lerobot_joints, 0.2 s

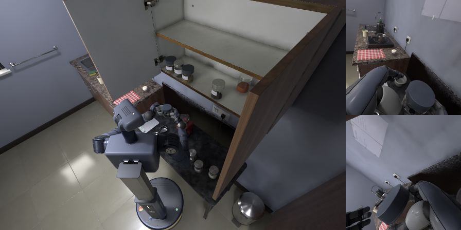R joints -1 15 0 114 -118 32 -132, 553 -147 389, 41 91 -3, 91 -41 -3, 73, tips 15 1 126, 21 96 127, 4 82 126, -13 87 122, -28 89 109. L joints 50 1 -62 115 -4 -105 118, 510 -104 454, 45 -59 -67, -80 -61 0, 96, tips 16 13 123, 21 -101 126, 4 -106 125, -13 -107 121, -28 -104 102. Torso joints 857. Camera -476 -331 1513, 65 9 -75, 4 -100 -8
{"right_j1.pos": -1.3, "right_j2.pos": 14.6, "right_j3.pos": -0.1, "right_j4.pos": 113.5, "right_j5.pos": -118.4, "right_j6.pos": 32.1, "right_j7.pos": -131.7, "right_grip.pos": 76, "right_thumb_x.pos": 15.4, "right_thumb_y.pos": 1.1, "right_thumb_z.pos": 125.6, "right_index_x.pos": 20.7, "right_index_y.pos": 95.5, "right_index_z.pos": 127.2, "right_middle_x.pos": 3.7, "right_middle_y.pos": 82.4, "right_middle_z.pos": 125.6, "right_ring_x.pos": -12.6, "right_ring_y.pos": 86.6, "right_ring_z.pos": 121.8, "right_little_x.pos": -27.7, "right_little_y.pos": 88.9, "right_little_z.pos": 109.3, "left_j1.pos": 49.9, "left_j2.pos": 1.2, "left_j3.pos": -62.3, "left_j4.pos": 115.0, "left_j5.pos": -3.6, "left_j6.pos": -105.0, "left_j7.pos": 118.2, "left_grip.pos": 100, "left_thumb_x.pos": 15.7, "left_thumb_y.pos": 12.7, "left_thumb_z.pos": 122.8, "left_index_x.pos": 20.7, "left_index_y.pos": -101.3, "left_index_z.pos": 125.6, "left_middle_x.pos": 4.2, "left_middle_y.pos": -106.2, "left_middle_z.pos": 125.5, "left_ring_x.pos": -12.6, "left_ring_y.pos": -106.9, "left_ring_z.pos": 121.5, "left_little_x.pos": -27.9, "left_little_y.pos": -104.4, "left_little_z.pos": 101.9, "t1.pos": 856.7}

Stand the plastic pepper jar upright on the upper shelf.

{"right_j1.pos": 3.9, "right_j2.pos": 15.7, "right_j3.pos": 3.0, "right_j4.pos": 117.4, "right_j5.pos": -122.9, "right_j6.pos": 41.1, "right_j7.pos": -121.3, "right_grip.pos": 60, "right_thumb_x.pos": 14.3, "right_thumb_y.pos": 26.5, "right_thumb_z.pos": 125.7, "right_index_x.pos": 20.4, "right_index_y.pos": 86.5, "right_index_z.pos": 128.8, "right_middle_x.pos": 4.0, "right_middle_y.pos": 72.3, "right_middle_z.pos": 123.6, "right_ring_x.pos": -12.3, "right_ring_y.pos": 82.3, "right_ring_z.pos": 121.6, "right_little_x.pos": -27.9, "right_little_y.pos": 89.7, "right_little_z.pos": 109.4, "left_j1.pos": 49.7, "left_j2.pos": 3.1, "left_j3.pos": -61.5, "left_j4.pos": 117.9, "left_j5.pos": -2.8, "left_j6.pos": -104.3, "left_j7.pos": 117.5, "left_grip.pos": 100, "left_thumb_x.pos": 14.7, "left_thumb_y.pos": 12.7, "left_thumb_z.pos": 122.8, "left_index_x.pos": 20.9, "left_index_y.pos": -105.1, "left_index_z.pos": 124.1, "left_middle_x.pos": 4.3, "left_middle_y.pos": -106.4, "left_middle_z.pos": 125.4, "left_ring_x.pos": -12.5, "left_ring_y.pos": -106.2, "left_ring_z.pos": 121.4, "left_little_x.pos": -28.1, "left_little_y.pos": -104.2, "left_little_z.pos": 102.4, "t1.pos": 856.2}
